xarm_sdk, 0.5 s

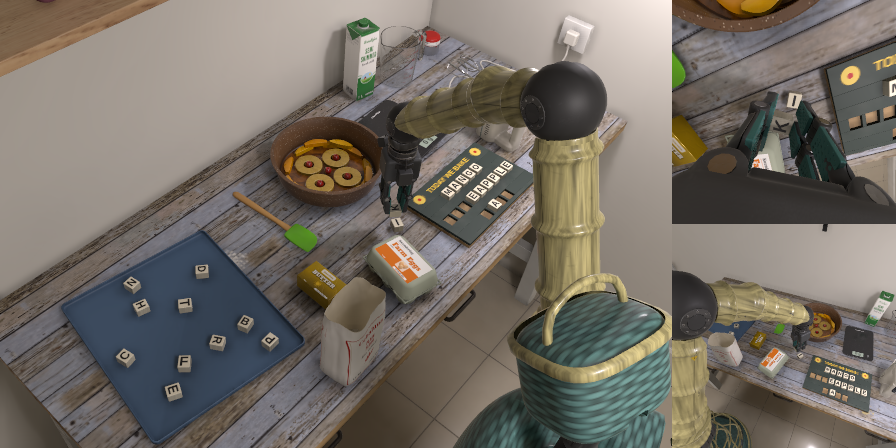R 570 -528 101, 1 1 -100, -74 -67 -1, 27. Base. Camera 147 506 1217, 33 -59 -74, -85 -52 4
arm.set_servo_cartesian([569.7, -527.6, 101.0, -179.2, 0.1, -48.0])
arm.set_gripper_position(204)
base.move(0.0, 0.0, 0.0)

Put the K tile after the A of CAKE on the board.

arm.set_servo_cartesian([491.1, -626.7, 100.2, -179.6, 0.2, -66.9])
arm.set_gripper_position(0)
